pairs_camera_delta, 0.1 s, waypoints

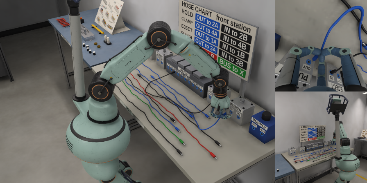R 425 129 1470, 18 76 63, -61 -41 67, 0, tips 0 -10 134, 7 4 133, -4 4 133. Base. Camera 1004, -7 -83 -56

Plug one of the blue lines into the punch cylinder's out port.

position x=+4 y=+0 z=+6 rotation rx=+0.1 ry=+0.2 rz=+0.0 grip=+12 thumb thumb_x=+0 thumb_y=+17 thumb_z=-14 index index_x=-20 index_y=-12 index_z=-19 middle middle_x=+21 middle_y=-14 middle_z=-22 | base forward=+0 left=+0 turn_left=+0.0
